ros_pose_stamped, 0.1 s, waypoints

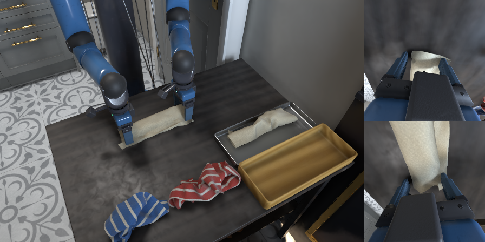R 462 -185 16, -2 -1 -100, 100 0 -2, 79. L 458 48 16, -2 0 -100, 100 -1 -2, 79. Base. Camera 1104 -284 790, -58 30 -76, 46 89 -1
right_pose: {position: {x: 0.4616, y: -0.1850, z: 0.0162}, orientation: {x: -0.706, y: -0.708, z: 0.008, w: 0.004}}
right_gripper: {position: 0.0787}
left_pose: {position: {x: 0.4584, y: 0.0479, z: 0.0160}, orientation: {x: -0.709, y: -0.705, z: 0.007, w: 0.006}}
left_gripper: {position: 0.0790}
base: {forward: 0.0000, left: 0.0000, turn_left: 0.000}

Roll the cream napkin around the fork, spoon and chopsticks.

right_pose: {position: {x: 0.4615, y: -0.1850, z: 0.0129}, orientation: {x: -0.706, y: -0.708, z: 0.008, w: 0.004}}
left_pose: {position: {x: 0.4585, y: 0.0479, z: 0.0100}, orientation: {x: -0.709, y: -0.705, z: 0.007, w: 0.006}}
base: {forward: -0.0004, left: -0.0001, turn_left: 0.000}
